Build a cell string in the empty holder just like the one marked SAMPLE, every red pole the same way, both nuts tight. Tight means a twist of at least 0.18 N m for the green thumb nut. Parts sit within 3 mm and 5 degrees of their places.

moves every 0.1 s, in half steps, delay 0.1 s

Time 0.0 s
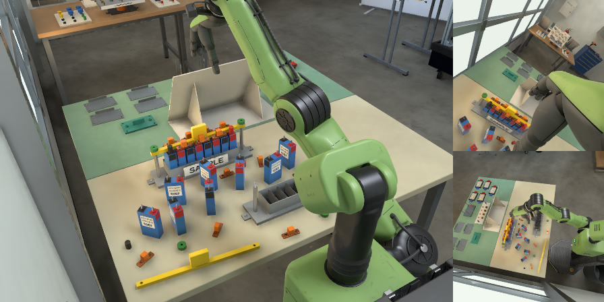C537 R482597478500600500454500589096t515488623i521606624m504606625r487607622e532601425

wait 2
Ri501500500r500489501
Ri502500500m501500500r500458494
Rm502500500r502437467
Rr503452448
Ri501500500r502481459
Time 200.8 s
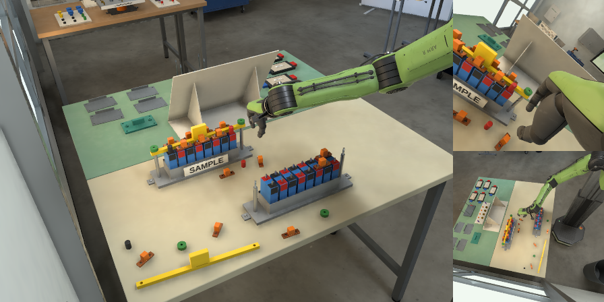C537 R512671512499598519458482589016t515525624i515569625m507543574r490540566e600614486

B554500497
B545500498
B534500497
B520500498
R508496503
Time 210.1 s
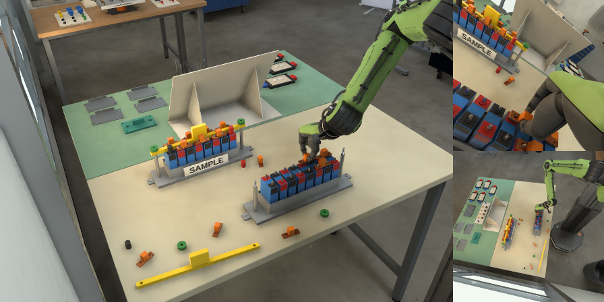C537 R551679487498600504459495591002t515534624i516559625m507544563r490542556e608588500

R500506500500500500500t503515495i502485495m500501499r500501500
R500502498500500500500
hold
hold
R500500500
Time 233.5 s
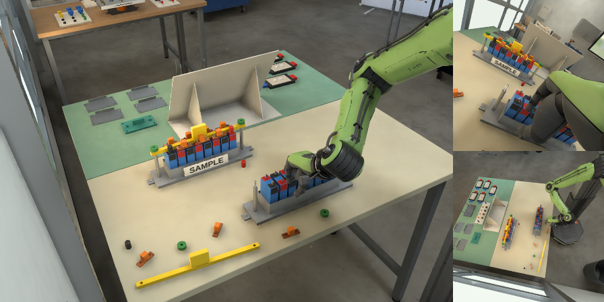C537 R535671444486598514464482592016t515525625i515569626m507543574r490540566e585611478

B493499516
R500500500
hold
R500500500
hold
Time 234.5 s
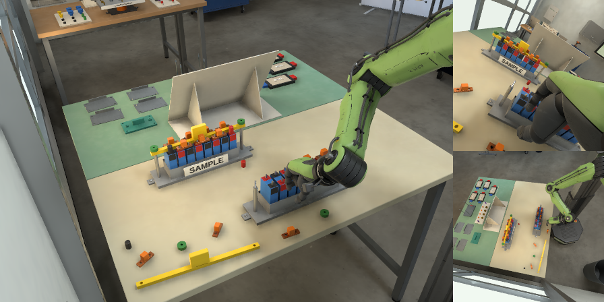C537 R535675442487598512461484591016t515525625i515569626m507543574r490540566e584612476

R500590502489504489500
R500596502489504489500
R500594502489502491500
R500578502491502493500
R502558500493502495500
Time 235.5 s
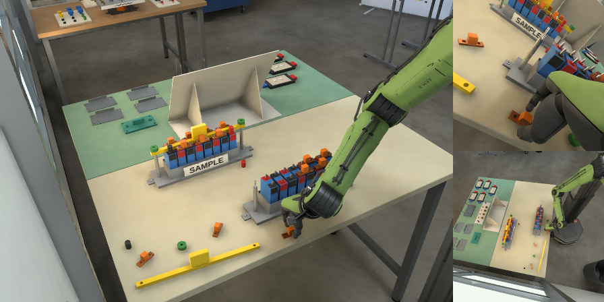C537 R535708442500600500463500593016t515525625i515569626m507543574r490540566e591624465

hold
Rt500506500i500494500
hold
Rt500505500i501494500
Rt500505500i501494500
Rt500505500i501494500
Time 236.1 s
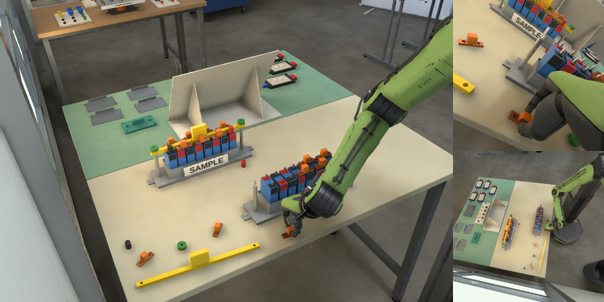C537 R535708442500600500463500593008t515530625i515563626m507543574r490540566e591624465

Rt500505500i501494500
Rt500503499i500496499
Rt500509497i501490496m500500498r500500498
Rt501516494i502484493m500500497r500500497
Rt502518493i503483493m500500497r500500497
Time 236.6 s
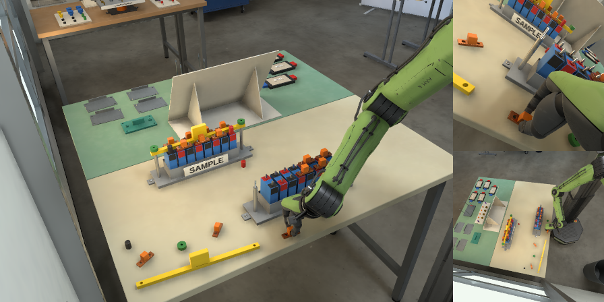C537 R535708442500600500463500593003t515533625i516559626m507543573r490540566e591624465

Rt502518494m500500497r500500497
Rm500500497r500500497
R500494498m500500497r500500497
R500484498502500502500m500500497r500501497
R502466498504498504500
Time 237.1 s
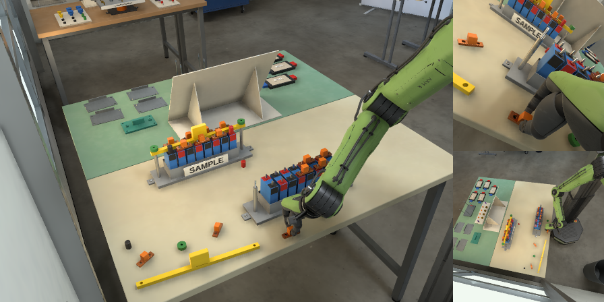C537 R535707442500600500463500593002t515534624i516558625m507544568r490540560e591624465

R504444498507498505500m500500497r500501497
R504422498509498507500
R504406496511498509500m500500497r500501498
R504398496511496511500
R504396496513496511500
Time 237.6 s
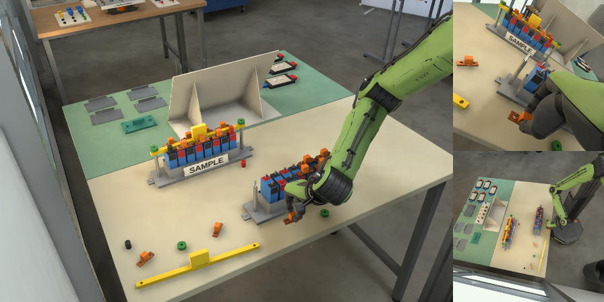C537 R536691442494600506462492592002t515534624i516558625m507544564r490542556e589618472

R497406486509490509500m500501499r500501500
R487426469503478506500
R476452454498470498500
R467480443497468492500
R458494438497466488500
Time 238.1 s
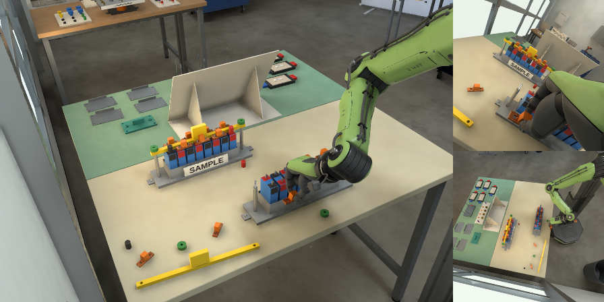C537 R533669436487599509449485585003t515534624i516558625m507545563r490543556e581610476

R456500438497466488500
R454500440497466490500
R453498442499466492500
R457498448499468494500
R464500457500472496500
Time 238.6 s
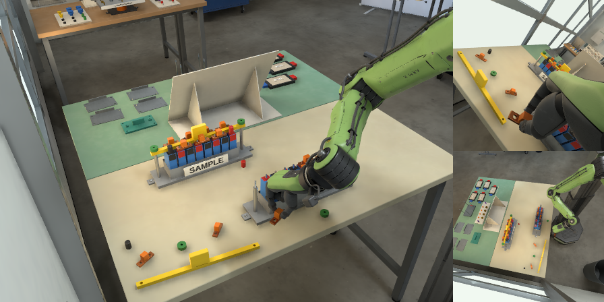C537 R522668419495600505424493565003t515534624i516558625m507545563r490543556e577616467

R477498472500480498500
R491498487
hold
hold
hold
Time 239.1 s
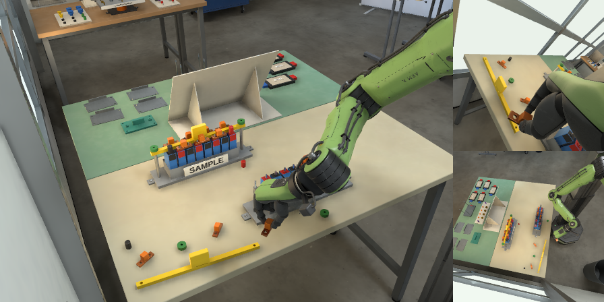C537 R516668413496600504415495553003t515534624i516558625m507545563r490543556e575618463

B501500493
B502500480
R500500502 B503500465
B503500452
B504500442
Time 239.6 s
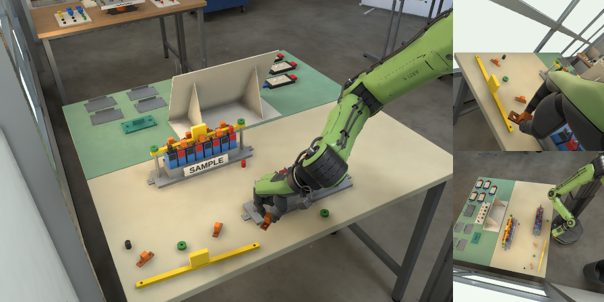C537 R517668419496600504418495558003t515534624i516558625m507545563r490543556e578618467

B505500434
B506500428
R500500500 B507500425
B507500426
B506500429
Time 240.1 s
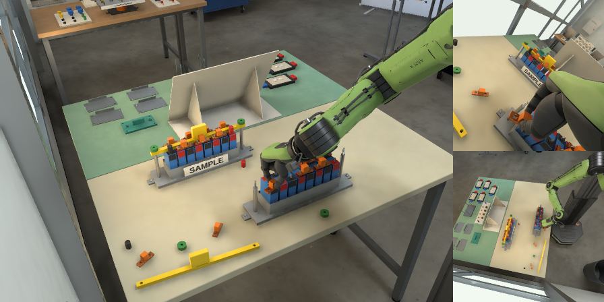C537 R523668451497600505435495576003t515534624i516558625m507545563r490543556e594618482

B505500435
B504500444
B503500455
R500498498t503518494 B503500468
B502500482
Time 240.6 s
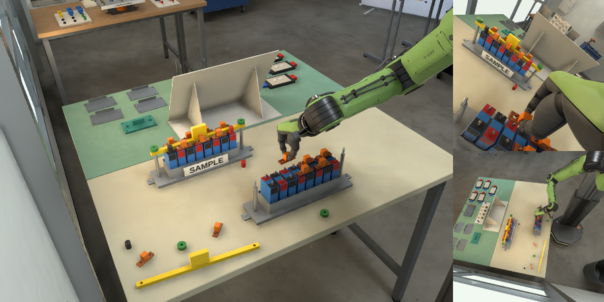C537 R536668478499600505454495589003t515534624i516558625m507545563r490543556e612618492

hold
R498498498
hold
hold
hold
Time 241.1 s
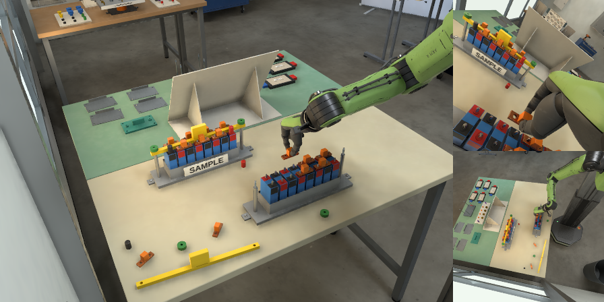C537 R538668481499600505457495590003t515534624i516558625m507545563r490543556e614618493

R500518500498502498500
R498534498494502499500
R498534498494502499500
R500524500
R500512500
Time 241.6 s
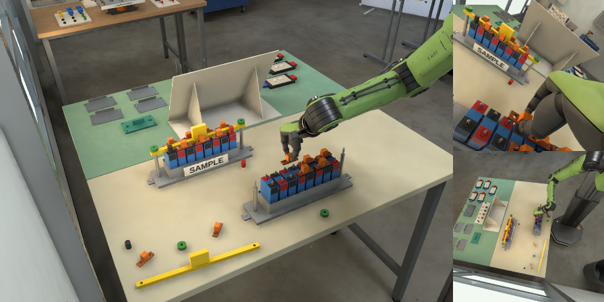C537 R537673480500600502458498591003t515534624i516558625m507545563r490543556e615620490

hold
R500500498500500500500
R500500500
hold
R502504500
R502510500
R500512500498500498500
